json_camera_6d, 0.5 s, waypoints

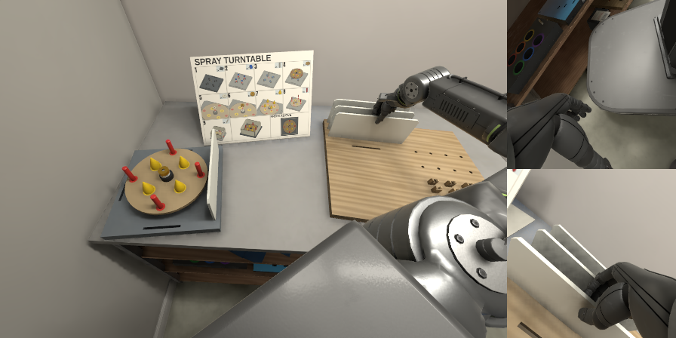R 425 -174 689, 0 62 79, 16 -78 61, 15, tips 13 26 105, 19 53 105, 5 53 106, -8 33 55, -18 33 50. L -250 711 641, -14 90 42, -27 38 -89, 81, tips 13 10 103, 18 -89 104, 3 -90 105, -11 -90 102, -24 -88 86. Base. Head -32 52. Camera 1376, 0 -62 -79
{"right": {"position": [0.425, -0.174, 0.689], "rotation": [-0.987, -0.124, 0.102, 0.160, -0.779, 0.607], "gripper": 0.015, "thumb": [0.013, 0.026, 0.105], "index": [0.019, 0.053, 0.105], "middle": [0.005, 0.053, 0.106], "ring": [-0.008, 0.033, 0.055], "little": [-0.018, 0.033, 0.050]}, "left": {"position": [-0.250, 0.711, 0.641], "rotation": [0.953, 0.235, -0.189, -0.268, 0.376, -0.887], "gripper": 0.081, "thumb": [0.013, 0.010, 0.103], "index": [0.018, -0.089, 0.104], "middle": [0.003, -0.090, 0.105], "ring": [-0.011, -0.090, 0.102], "little": [-0.024, -0.088, 0.086]}, "base": [0.000, 0.000, 0.000], "head": [-0.562, 0.903]}

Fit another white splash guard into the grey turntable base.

{"right": {"position": [0.424, -0.168, 0.697], "rotation": [-0.986, -0.129, 0.107, 0.167, -0.774, 0.610], "gripper": 0.012, "thumb": [0.013, 0.028, 0.105], "index": [0.020, 0.050, 0.105], "middle": [0.005, 0.050, 0.106], "ring": [-0.008, 0.034, 0.055], "little": [-0.018, 0.033, 0.050]}, "left": {"position": [-0.250, 0.712, 0.641], "rotation": [0.953, 0.236, -0.188, -0.268, 0.376, -0.887], "gripper": 0.081, "thumb": [0.013, 0.010, 0.103], "index": [0.018, -0.089, 0.104], "middle": [0.003, -0.090, 0.105], "ring": [-0.011, -0.090, 0.102], "little": [-0.024, -0.088, 0.086]}, "base": [0.000, 0.000, 0.000], "head": [-0.561, 0.903]}
